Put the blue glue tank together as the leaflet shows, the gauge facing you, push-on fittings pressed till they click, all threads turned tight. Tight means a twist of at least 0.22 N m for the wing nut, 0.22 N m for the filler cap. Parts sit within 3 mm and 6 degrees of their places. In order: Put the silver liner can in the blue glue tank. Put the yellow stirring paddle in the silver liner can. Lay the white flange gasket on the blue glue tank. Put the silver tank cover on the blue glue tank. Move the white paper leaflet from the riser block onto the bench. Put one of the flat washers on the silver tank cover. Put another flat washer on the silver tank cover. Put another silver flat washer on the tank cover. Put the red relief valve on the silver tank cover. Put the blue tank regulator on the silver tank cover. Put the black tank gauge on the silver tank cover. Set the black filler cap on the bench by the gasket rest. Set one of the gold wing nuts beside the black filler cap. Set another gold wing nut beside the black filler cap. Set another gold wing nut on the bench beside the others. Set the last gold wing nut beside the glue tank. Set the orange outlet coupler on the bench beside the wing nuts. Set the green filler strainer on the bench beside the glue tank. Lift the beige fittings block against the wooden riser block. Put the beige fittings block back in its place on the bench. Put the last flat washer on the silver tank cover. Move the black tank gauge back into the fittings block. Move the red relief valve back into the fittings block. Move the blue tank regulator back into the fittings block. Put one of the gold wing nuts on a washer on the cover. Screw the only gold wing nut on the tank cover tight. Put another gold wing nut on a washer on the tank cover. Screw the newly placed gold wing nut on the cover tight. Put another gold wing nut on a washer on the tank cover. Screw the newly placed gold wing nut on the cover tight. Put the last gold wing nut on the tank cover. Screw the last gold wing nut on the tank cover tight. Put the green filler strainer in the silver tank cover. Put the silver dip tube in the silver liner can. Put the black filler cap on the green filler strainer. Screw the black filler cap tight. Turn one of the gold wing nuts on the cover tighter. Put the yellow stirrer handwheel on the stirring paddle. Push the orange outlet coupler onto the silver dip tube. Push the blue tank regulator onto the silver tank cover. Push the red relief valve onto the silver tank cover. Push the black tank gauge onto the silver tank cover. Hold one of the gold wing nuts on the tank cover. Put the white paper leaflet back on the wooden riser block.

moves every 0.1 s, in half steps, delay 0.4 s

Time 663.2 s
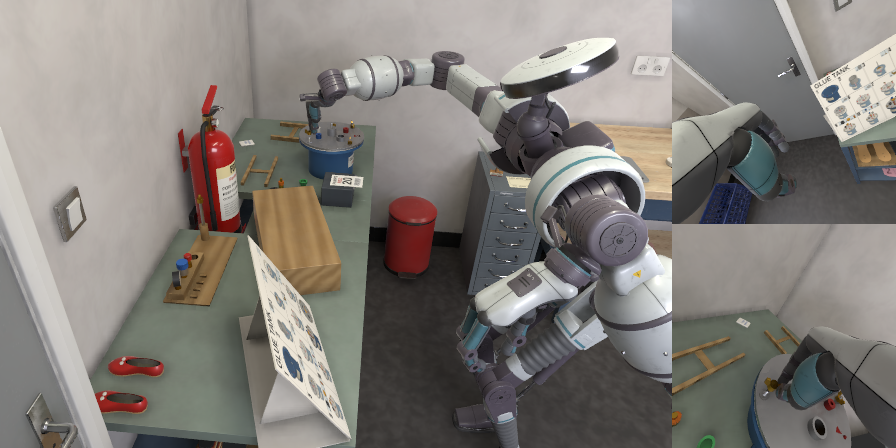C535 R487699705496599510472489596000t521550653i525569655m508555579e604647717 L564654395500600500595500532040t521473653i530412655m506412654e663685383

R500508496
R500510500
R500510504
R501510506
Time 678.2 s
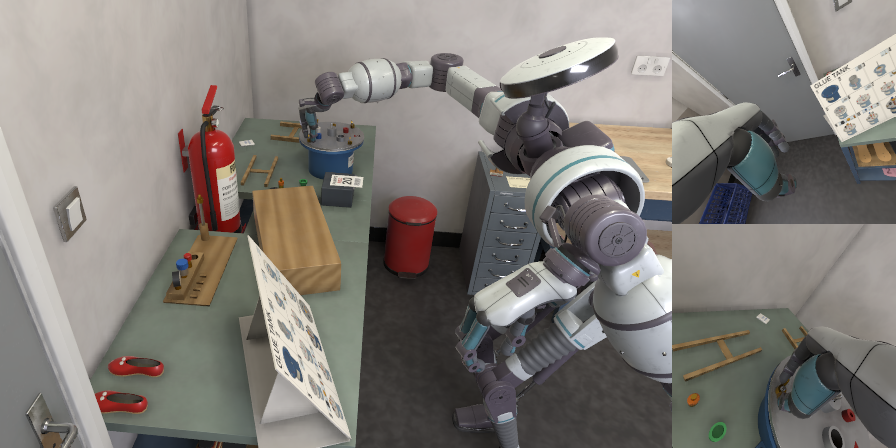C535 R483706703499600503455497589007t515538653i524577655m509554593e605649717 L564655395500600500595500532040t521473653i530412655m506412654e662685383

R502500499500480500500t525507498i498498499
R502498499500460500500t525507497
R500498500500448500500t524507497
R499496498500448500500i497499499
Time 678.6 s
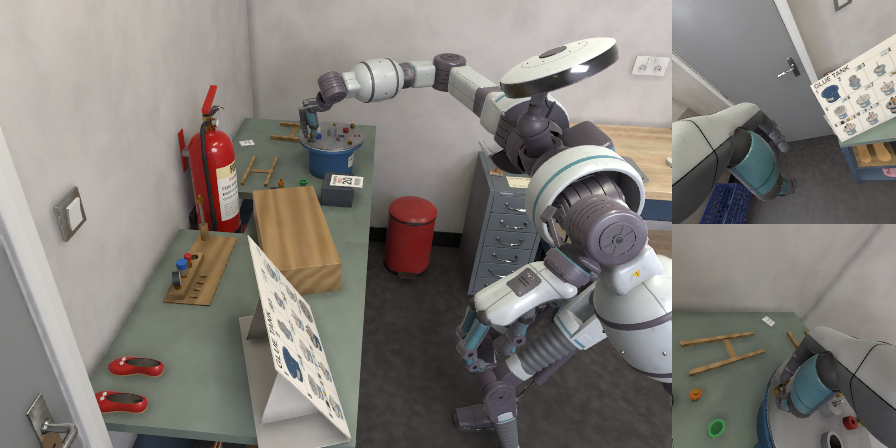C535 R483706703498600503451497587008t517538653i523577655m509554593e607649718 L564654395500600500595500532040t521473653i530412655m506412654e662685383

R498488496498458501500
R495480496499470503500t514506498
R494468494499484503500t511505498
R493464492i498499499
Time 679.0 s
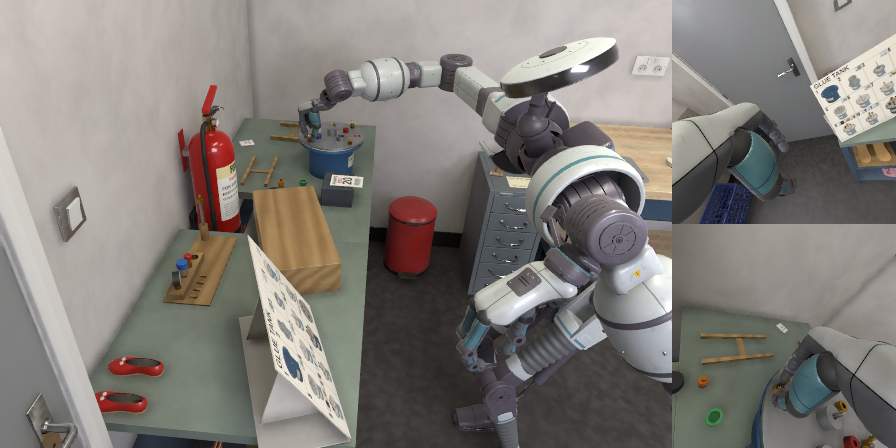C535 R483706704498600503430497571007t525539653i523577655m509554593e614650719 L564654395500600500595500532040t521473653i530412655m506412654e662685383

R494474494t502507498i498500500
Rt488498501i499501500
Rt484495502
Rt485494502i500501500
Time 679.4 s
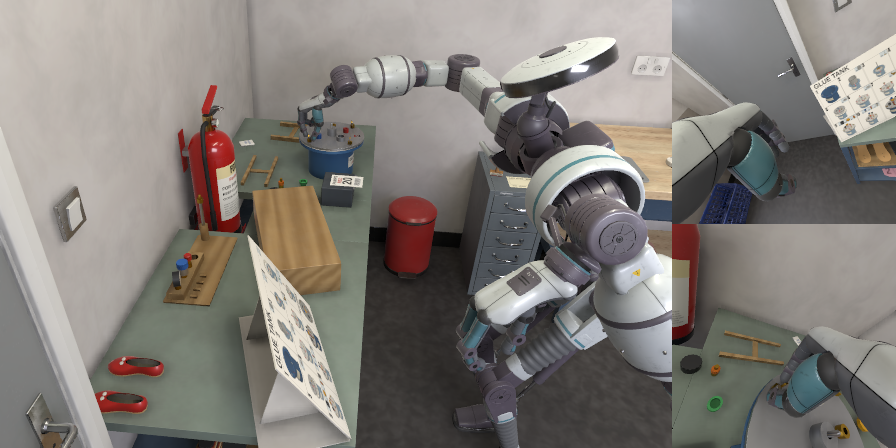C535 R484704704498600503415496552009t535537653i523577655m509554593e619650720 L564654395500600500595500532040t521473653i530412655m506412654e662685383

hold
hold
R499500498
Rt499500500
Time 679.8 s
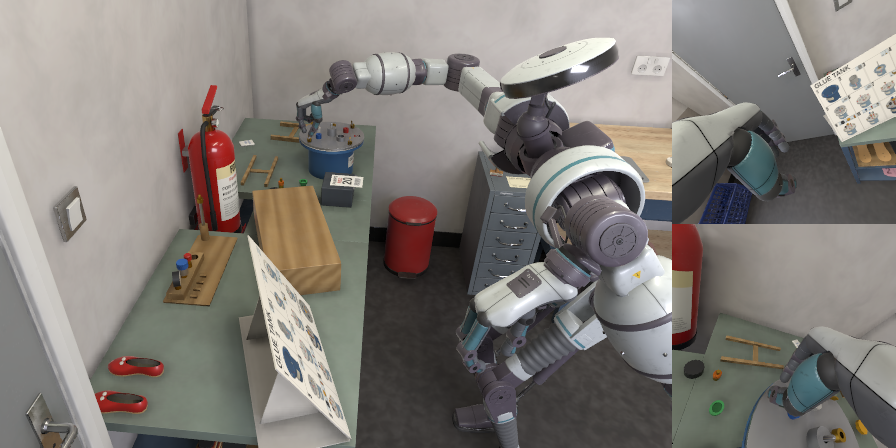C535 R483701703497600502415496553005t530541653i523578655m509554593e619650720 L564654395500600500595500532040t521473653i530412655m506412654e662685383

hold
hold
hold
Rt500494501i499509502
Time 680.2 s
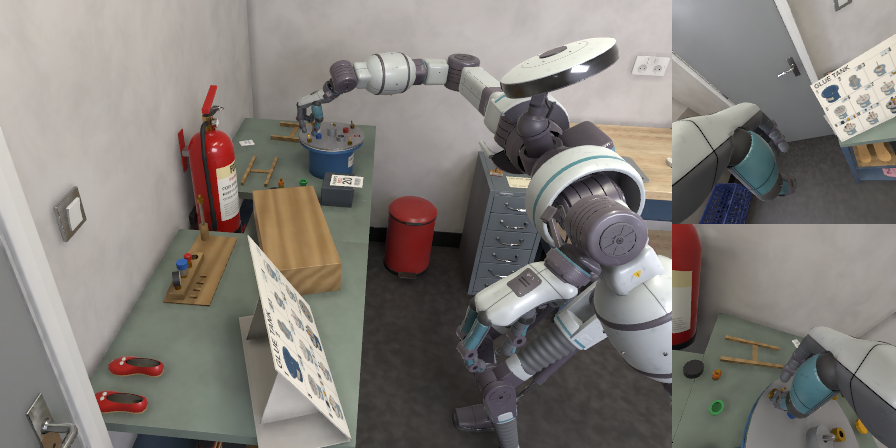C535 R483701703497600502415496553009t522538654i523578655m509554593e619650720 L564654395500600500595500532040t521473653i530412655m506412654e662685383

Rt499477503i498526503
Rt500461501i498542500
Rt500460498i499541496
Rt501469496
hold
Rt500492498
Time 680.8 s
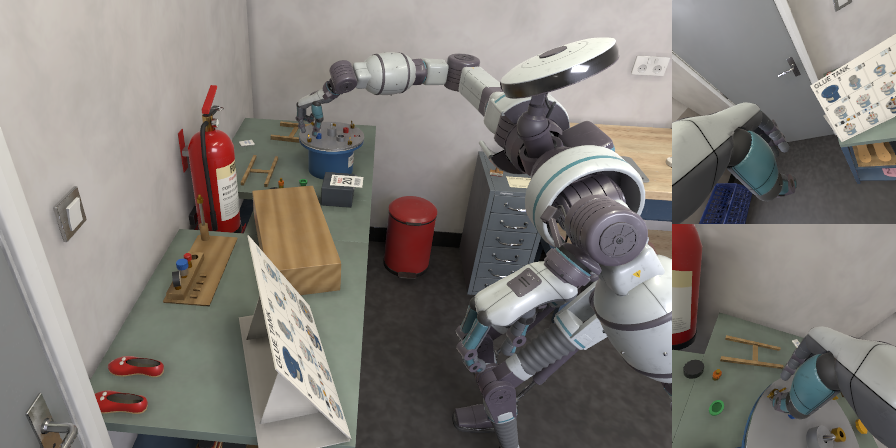C535 R483701703497600502415496553014t521535654i523583656m509554593e619650720 L564654395500600500595500532040t521473653i530412655m506412654e662685383

hold
R499500498t500505501i500498501
R496498489500504500500t500509501i500495501
R490502478500508500500t500511501i500492501
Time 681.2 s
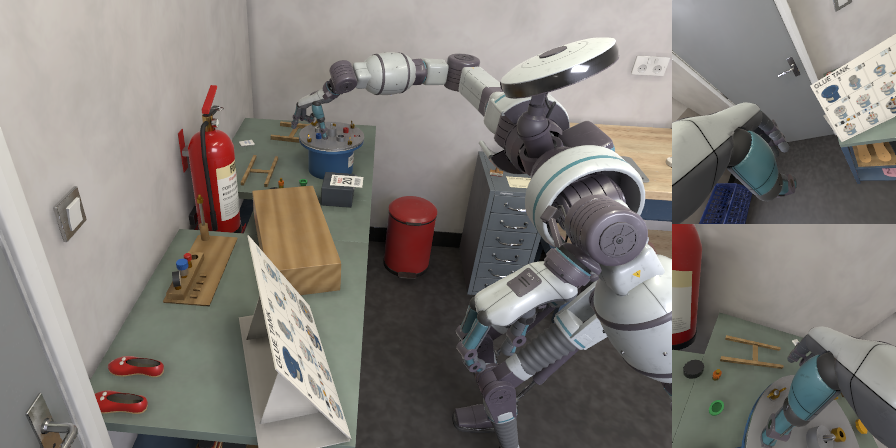C535 R483701703497600502415496553083t522489653i521628653m509554593e619650720 L564654395500600500595500532040t521473653i530412655m506412654e662685383

R472522470500514500500t500510500i500490501
R459546468501520502500t500510500i500490500
R454560466501528502500t500511500i500489500
R460564469503534501500t500511500i500489500e424498482
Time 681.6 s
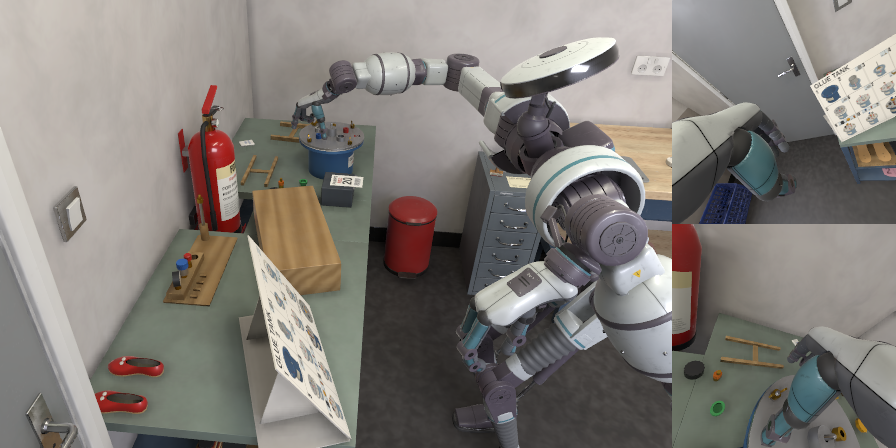C535 R482700702497600502416496554076t522493653i521625654m509554593e618650720 L564654395500600500595500532040t521473653i530412655m506412654e662685383

R470560471504536503500t500510496i500489497
R482556471504534503500t501511489i501489492
R497560470504534503500t502510484i502490486
R509564467503534501500t502507486i503491484
